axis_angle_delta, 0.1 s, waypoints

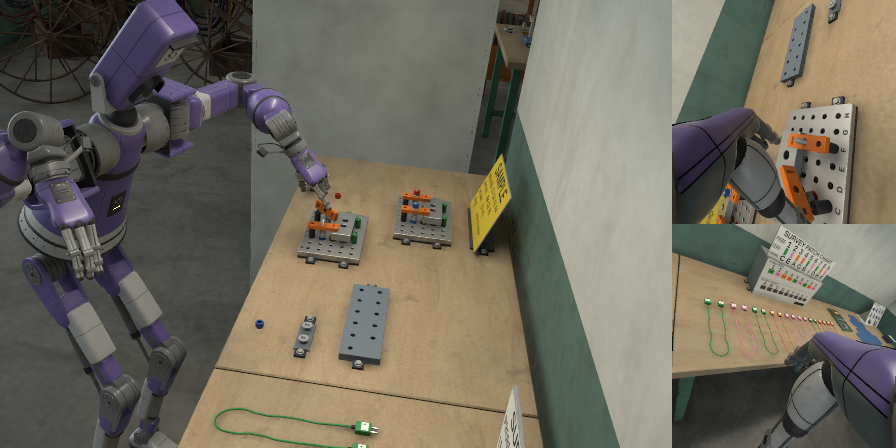R 375 -407 318, 0 0 -100, 92 -38 0, 96, tips 15 -12 123, 21 106 124, 4 106 125, -13 107 122. L 421 369 127, 8 37 -93, -93 37 7, 69, tips 15 10 123, 15 -104 124, 6 -44 75, -10 -40 66. Base. Camera 1193 -1091 954, -38 79 -48, 88 47 7

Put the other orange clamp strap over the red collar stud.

right position: 0.1 0.1 0.1; thumb: 0.0 0.0 0.0
left position: 0.9 2.0 -1.0; rotation: 0.98 -0.18 0.08 7.1; gripper: 6.9; thumb: 0.0 0.0 0.0; index: 0.0 0.0 0.0; middle: 0.0 0.0 0.0; ring: 0.0 0.0 0.0
base: 0.0 0.0 0.0
